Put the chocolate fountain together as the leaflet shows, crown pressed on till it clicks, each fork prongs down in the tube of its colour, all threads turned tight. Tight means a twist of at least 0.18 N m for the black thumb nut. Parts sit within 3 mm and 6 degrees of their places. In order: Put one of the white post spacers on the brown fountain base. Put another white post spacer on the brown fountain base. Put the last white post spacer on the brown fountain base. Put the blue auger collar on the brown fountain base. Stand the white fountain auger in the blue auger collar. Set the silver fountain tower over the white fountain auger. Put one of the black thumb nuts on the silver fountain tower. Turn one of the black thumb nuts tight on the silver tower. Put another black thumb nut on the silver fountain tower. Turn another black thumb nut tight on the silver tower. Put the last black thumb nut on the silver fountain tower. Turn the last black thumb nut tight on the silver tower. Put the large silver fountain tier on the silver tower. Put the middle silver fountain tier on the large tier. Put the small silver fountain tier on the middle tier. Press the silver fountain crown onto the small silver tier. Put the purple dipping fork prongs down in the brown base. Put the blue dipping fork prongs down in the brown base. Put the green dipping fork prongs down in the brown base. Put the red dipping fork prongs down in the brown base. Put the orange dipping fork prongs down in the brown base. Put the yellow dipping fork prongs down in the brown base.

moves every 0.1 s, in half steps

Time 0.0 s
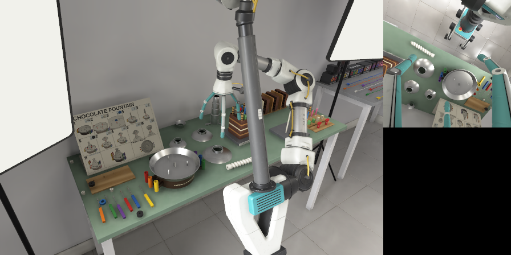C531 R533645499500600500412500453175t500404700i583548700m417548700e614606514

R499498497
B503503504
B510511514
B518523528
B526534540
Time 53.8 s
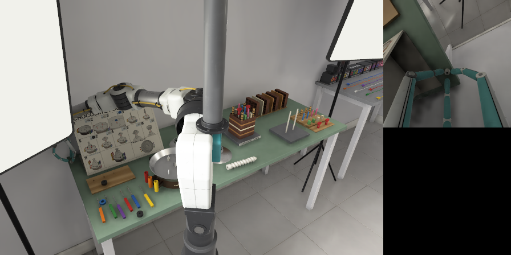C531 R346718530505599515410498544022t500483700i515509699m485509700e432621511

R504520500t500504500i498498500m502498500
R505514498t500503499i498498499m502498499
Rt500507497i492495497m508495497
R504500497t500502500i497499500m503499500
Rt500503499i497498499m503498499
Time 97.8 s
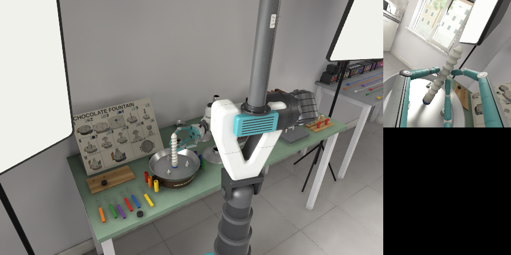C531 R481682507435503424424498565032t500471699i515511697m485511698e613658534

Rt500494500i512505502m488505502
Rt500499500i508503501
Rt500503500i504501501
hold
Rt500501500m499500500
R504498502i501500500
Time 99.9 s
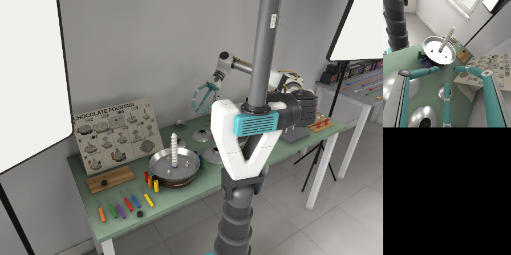C531 R511663564449560439421494561050t500469700i527516699m473515699e616620549

R560468646549496465500e445418518
R560478646549496465500e437422516
R558486645547496464500e428430511
R556496644548496462500
R557508642548494462500
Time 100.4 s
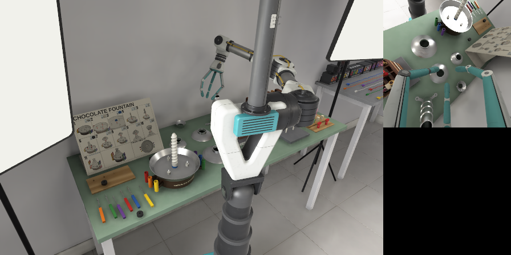C531 R527660602471590466418495556050t500469700i527516699m473515699e603604552

R555518641548494462500
R552530631545494463500
R546536616540494467500
R536538590532496474500
R523536558523496483500
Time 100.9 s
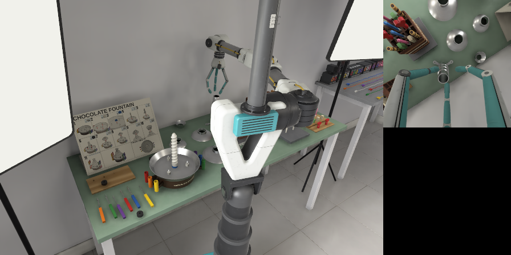C531 R539666631496600494415499552050t500469700i527516699m473515699e584600552

R511528531515498490500
R505518512
hold
hold
hold
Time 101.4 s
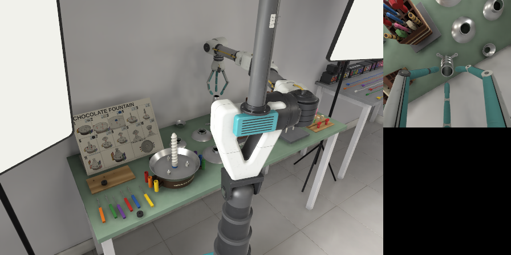C531 R541670636500600500414500552050t500469700i527516699m473515699e581602552

hold
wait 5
R499496493
R500496491
R501496489
R500496491
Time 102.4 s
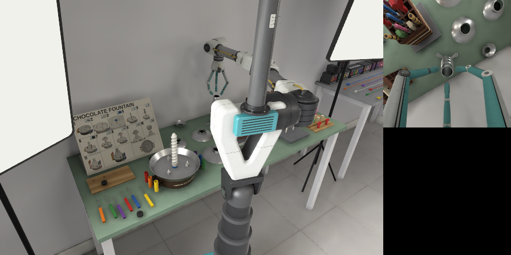C531 R542670635500600500414500552050t500469700i527516699m473515699e582602552

hold
hold
R498506495
R501518494
R501532494
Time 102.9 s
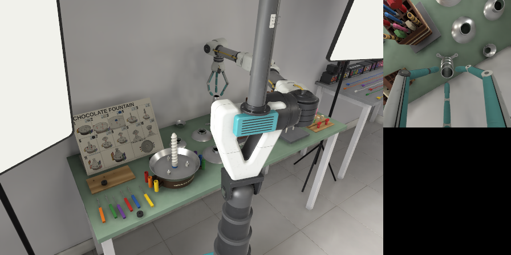C531 R541672635500600500414500552050t500469700i527516699m473515699e583603552

R501538494e492516502
R498536495
R498528495t500503500i498498500m502499500
R498518495500500500500t500505500i496497500m507496500
R501510494t500505500m504498500
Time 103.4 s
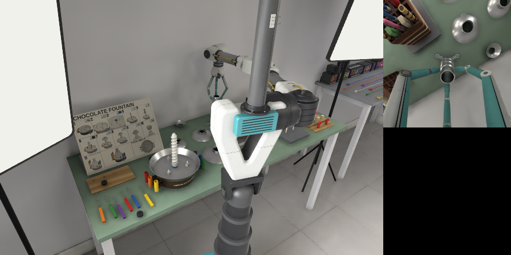C531 R542679635500600500414500552042t500473700i524514699m477513700e583606552

R498504495t500505500i496498500m504498500
Rt500505500i496498500m500501500
Ri496498500m500501500
Rt500505498i493496498m508495498
Rt500512496i485491495m518489494
Rt500514495i482490493m521488493
